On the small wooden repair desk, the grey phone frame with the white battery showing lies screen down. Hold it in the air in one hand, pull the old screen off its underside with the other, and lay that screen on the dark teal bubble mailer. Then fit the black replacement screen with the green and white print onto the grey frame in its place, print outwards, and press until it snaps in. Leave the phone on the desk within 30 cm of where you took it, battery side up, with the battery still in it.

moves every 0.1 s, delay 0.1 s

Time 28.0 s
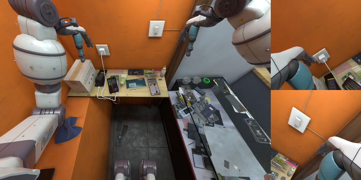C556 R571572376500600500502500600119t521486652i530630654m506630655e649567280 L429578373500600500498500400119t521513652i530370654m506370654e391614289

hold
R499500500
R496501500500500502500
R491503500500500504500
R485505499500500506500e501500499
R479507498500499509500e501499498
R474508497500499512500e501502497
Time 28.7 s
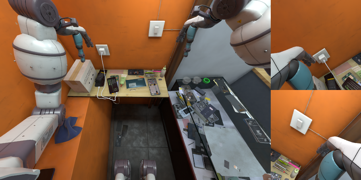C556 R566574375493600500502500600119t521486652i530630654m506630655e649567280 L429578373500600500498500400119t521513652i530370654m506370654e391614289

R468509496499500515500e500504498
R463509494497501518500e500504498
R458509491496501521500e500504497
R454509488495501523500e501505496
R451507485493501526500e501505496
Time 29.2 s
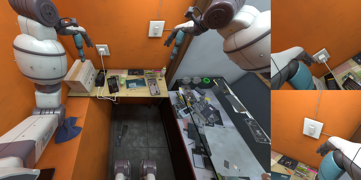C556 R545578372463593496502505600119t521486652i530630654m506630655e648569280 L429578373500600500498500400119t521513652i530370654m506370654e391615289

R449504482491502528500e501506496
R449501479488504530500e501507495
R450497477485505532500e500507495
R452493475481505534500e501507494
R456490475478505535500e501507494
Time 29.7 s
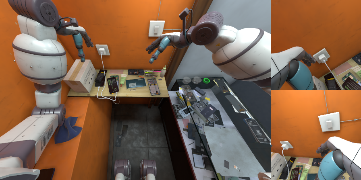C556 R516577361421559483500527596119t521486652i530630654m506630655e648572278 L429578373500600500498500400119t521513652i530370654m506370654e391614289

R461487477476506535500e501508494
R466485478473507535500e501508494
R472484481470508536500e501508493
R480483486467508536500e501508493
R487484490466507535500e501508493
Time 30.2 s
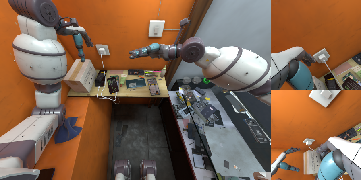C556 R496566350402490483481564575119t521486652i530630654m506630654e648576276 L429578373500600500498500400119t521513652i530370654m506370654e391614289

R493487494464508534500e500508494
R498491499463508533500e500508494
R503496502463507532500e500508494
R508501506464508531500e500507494
R511507508465508529500e500507494
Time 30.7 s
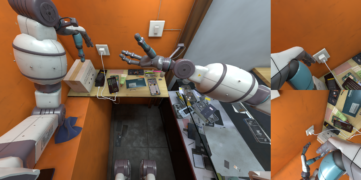C556 R495558350427436522443576530119t521486652i530630654m506630654e649580273 L429578373500600500498500400119t521513652i530370654m506370654e391614289

R514512509466508528500e500507494
R515517508467507527500e500507494
R516521508469508526500e500506496
R517524507471508524500e500505496
R517526505473508522500e500505495
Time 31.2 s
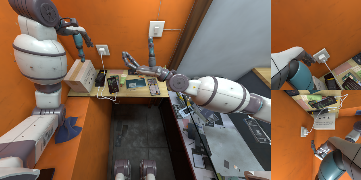C556 R505567357468438571412547502119t521486652i530630654m506630654e648583270 L429578373500600500498500400119t521513652i530370654m506370654e391615289

R516526503476508520500e500504496
R515526502479508517500e500503497
R514525501481507515500e500503497
R512522499484506514500e500503497
R510520498487506511500e500503498
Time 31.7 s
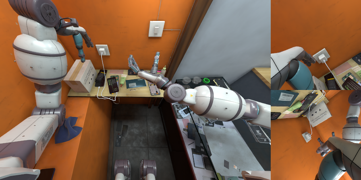C556 R515582359497466594401515502119t521486652i530630654m506630654e649585268 L429578373500600500498500400119t521513652i530370654m506370654e391615289

R508516498489505509500e500502499
R506512498492504507500e500502499
R504508499495503504500e500501500
R502504500497502502500
hold
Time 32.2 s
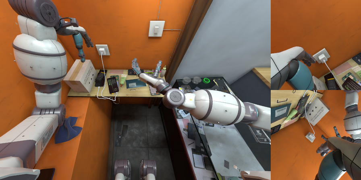C556 R519589358507481598400503508119t521486652i530630654m506630654e648586268 L429578373500600500498500400119t521513652i530370654m506370654e391614289

R500500500500500500500
hold
hold
R500503500496504499500t500502501i500498501m500497500 L515499499503505501500t500498501i500502501m500503500e489494497
R499505499493508499500t500506501i500494501m500494500 L532498498506510503500t500494501i500506501m500506500e477487496
R497506499490510498500t500509501i500491501m500491500 L541498496507513503500t500491501i500509501m500509500e471480497
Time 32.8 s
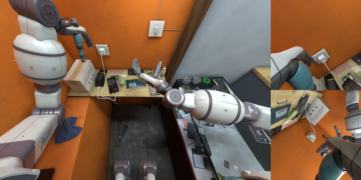C556 R519591359511485598401503512119t522488652i530628654m506629654e647587270 L433578373498600503493503400119t522512652i530372654m506371654e387612288

R497508499488512498500t500510501i500490500m500490500 L543499496507513503500t500490501i500510500m500510500e469474499
R496497502504497500500t500510500i500490500m500489500 L489501503499498498500t500490500i500510500m500511500e504502500
Rt500511500i500490500m500489500 L491506501499499498500t500489500i500510500m500511500
Rt500502500i500499500m500499500 Lt500489500i500510500m500511500
R495499500t500504500i500498500m500499500 L492505501499499499500t500489500i500510500m500511500e503504499
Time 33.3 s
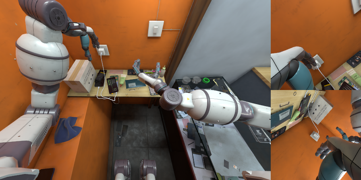C556 R518591359514487598401504515089t522504653i530612655m506613654e644587271 L438577372497600506488505401088t522496653i530388655m506388654e384611288

Rt500504500i500498500m500499500 Lt500499500i500499500m500501500
Rt500512500i500492500m500494500 Lt500491500i500505500m500502500
Rt499500500i500500499m500499500 Lt500501500i500501500m500501500
Rt500499500i500499500m500498500 Lt500497500i500504500m500505500
Ri500501500m500499500 Lt500499500m500501500
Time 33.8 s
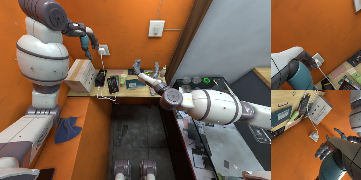C556 R519591358514487598401504515081t521509653i530609654m506611654e646587270 L438578372498600505489505401072t522487654i530396655m506395654e387612288

Rt500499500 Lt500484498i500510499m500504499
Lt500501500i500500499m500501500
R499501500498501500500 L505501502501501498500t500499500i500501500e496499497
R498503500495505499500 L519505509505504492500t500506500m500501500e494503492
R495505499492508498500 L527506513508505487500t500502500m500501500e502512489
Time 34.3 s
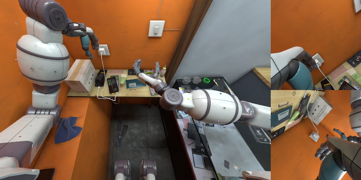C556 R519592358516489598401504516082t521507653i530609655m506610655e644587272 L440579373501600506487506401065t522484653i530399654m506398654e386612287

R492506496489511498500 L524505509507506485500
R491506496487512497500 L523500507506506486500
R496510499485512498500 L524499507503505488500
R500511501485512498500 L523497506501504491500
R500510499484511498500 L516495502501503493500
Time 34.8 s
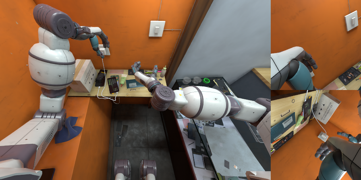C556 R518597358535509593407514533082t521507653i530609655m506610655e633592284 L455579379524596514481519404066t521485653i530399655m506399654e394619285

R498509498484511499500e477503523 L508495499500502495500
R498510498483510500500e478501522 L503497499500501497500
R501510500483509500500
R503511501482508501500
R504510501482506502500
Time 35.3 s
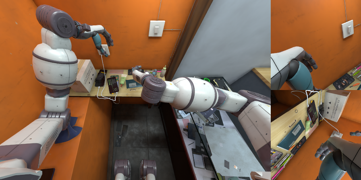C556 R519603356550534579414527543082t521507653i530609655m506610655e623593294 L459578379530594513479520404066t521485653i530399655m506399654e396620286

R504511500481505502500
R504511500481504502500
R505511501482502504500
R507510501482501505500
R509510500482500506500
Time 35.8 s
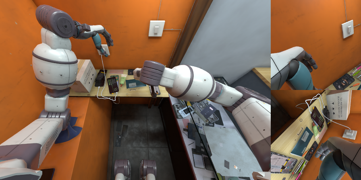C556 R521610356552561560415537537082t521507653i530609655m506610655e622592296 L459578379530594514479520404066t521485653i530399655m506399654e396620286

R508510501482499507500e511493494
R508510501483497508500
R509509501484496508500
R511510501484496509500
R510509502484495510500
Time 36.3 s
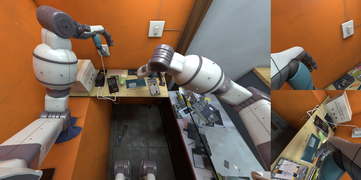C556 R525617355541583539409535521082t521507653i530609655m506610655e629590291 L459578379530594514479520404066t521485653i530399655m506399654e396620286

R510509502485494510500
R510509501486494510500
R511509501486493511500
R511508502487493512500
R511508502487493512500
